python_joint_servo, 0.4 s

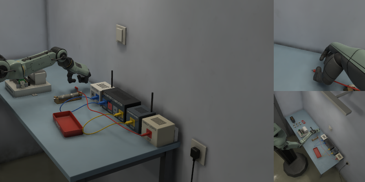R joints -94 25 71 1 -51 34, -17 709 42, -37 18 -91, 38 92 3, 15, tips 22 32 128, 23 80 130, 8 53 90, -13 48 80. Torso joints 677. Base. Camera 1533 -471 747, -64 68 -36, 72 69 4
arm.servo_j([-1.648, 0.435, 1.247, 0.013, -0.898, 0.599])
arm.gripper.move(0.015)
arm.move_thumb(0.022, 0.032, 0.128)
arm.move_index(0.023, 0.080, 0.130)
arm.move_middle(0.008, 0.053, 0.090)
arm.move_ring(-0.013, 0.048, 0.080)
torso.move(0.677)
base.move(0.000, 0.000, 0.000)

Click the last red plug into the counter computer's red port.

arm.servo_j([-1.675, 0.431, 1.208, -0.084, -0.892, 0.647])
arm.gripper.move(0.012)
arm.move_thumb(0.022, 0.034, 0.129)
arm.move_index(0.023, 0.076, 0.129)
arm.move_middle(0.007, 0.053, 0.090)
